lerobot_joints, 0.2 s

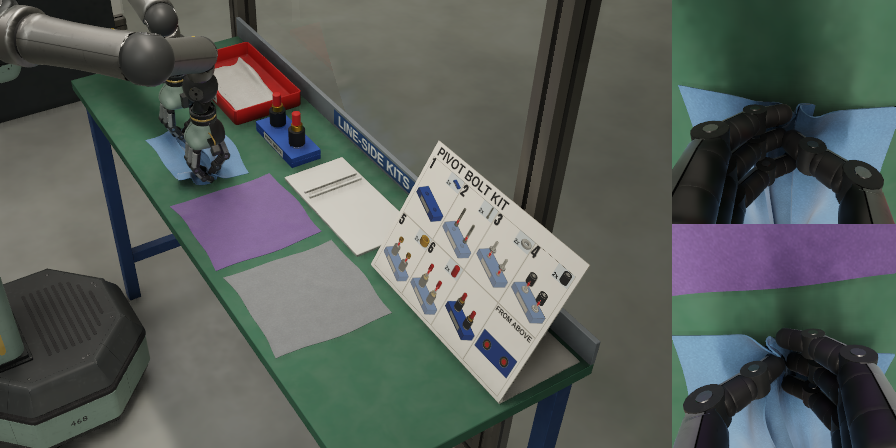R joints 101 60 -125 114 -64 -4 -36, 433 -338 17, -2 1 -100, -100 6 2, 0, tips 0 -9 142, 23 3 143, 0 9 146, -23 4 145. L joints 96 -18 -119 74 -61 14 2, 447 -152 18, -2 0 -100, 100 -5 -2, 0, tips 0 7 141, 23 -3 143, 0 -4 146, -23 6 142. Torso joints 740. Base. Camera -166 -1887 1224, 40 65 -64, 85 -52 0
{"right_j1.pos": 100.8, "right_j2.pos": 60.2, "right_j3.pos": -125.2, "right_j4.pos": 113.8, "right_j5.pos": -64.4, "right_j6.pos": -4.3, "right_j7.pos": -35.7, "right_grip.pos": 0, "right_thumb_x.pos": 0.0, "right_thumb_y.pos": -8.7, "right_thumb_z.pos": 142.0, "right_index_x.pos": 23.0, "right_index_y.pos": 3.1, "right_index_z.pos": 142.6, "right_middle_x.pos": 0.0, "right_middle_y.pos": 8.6, "right_middle_z.pos": 145.6, "right_ring_x.pos": -23.0, "right_ring_y.pos": 3.7, "right_ring_z.pos": 144.8, "left_j1.pos": 95.7, "left_j2.pos": -18.4, "left_j3.pos": -119.1, "left_j4.pos": 74.3, "left_j5.pos": -61.4, "left_j6.pos": 14.3, "left_j7.pos": 2.0, "left_grip.pos": 0, "left_thumb_x.pos": 0.0, "left_thumb_y.pos": 7.0, "left_thumb_z.pos": 141.1, "left_index_x.pos": 23.0, "left_index_y.pos": -3.2, "left_index_z.pos": 143.0, "left_middle_x.pos": 0.0, "left_middle_y.pos": -4.1, "left_middle_z.pos": 146.3, "left_ring_x.pos": -23.0, "left_ring_y.pos": 5.8, "left_ring_z.pos": 142.1, "t1.pos": 739.8, "forward.pos": 0.0, "left.pos": 0.0, "turn_left.pos": 0.0}

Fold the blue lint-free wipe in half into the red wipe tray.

{"right_j1.pos": 100.5, "right_j2.pos": 60.0, "right_j3.pos": -125.3, "right_j4.pos": 113.4, "right_j5.pos": -64.2, "right_j6.pos": -4.5, "right_j7.pos": -35.8, "right_grip.pos": 0, "right_thumb_x.pos": 0.0, "right_thumb_y.pos": 4.1, "right_thumb_z.pos": 135.6, "right_index_x.pos": 23.0, "right_index_y.pos": 3.1, "right_index_z.pos": 142.5, "right_middle_x.pos": 0.0, "right_middle_y.pos": -3.4, "right_middle_z.pos": 141.6, "right_ring_x.pos": -23.0, "right_ring_y.pos": -3.8, "right_ring_z.pos": 141.7, "left_j1.pos": 95.3, "left_j2.pos": -18.5, "left_j3.pos": -119.4, "left_j4.pos": 73.9, "left_j5.pos": -61.3, "left_j6.pos": 14.3, "left_j7.pos": 1.8, "left_grip.pos": 0, "left_thumb_x.pos": 0.0, "left_thumb_y.pos": -4.9, "left_thumb_z.pos": 135.1, "left_index_x.pos": 23.0, "left_index_y.pos": -0.2, "left_index_z.pos": 142.0, "left_middle_x.pos": 0.0, "left_middle_y.pos": 9.4, "left_middle_z.pos": 141.1, "left_ring_x.pos": -23.0, "left_ring_y.pos": 6.3, "left_ring_z.pos": 141.8, "t1.pos": 739.1, "forward.pos": -0.1, "left.pos": 0.0, "turn_left.pos": 0.0}
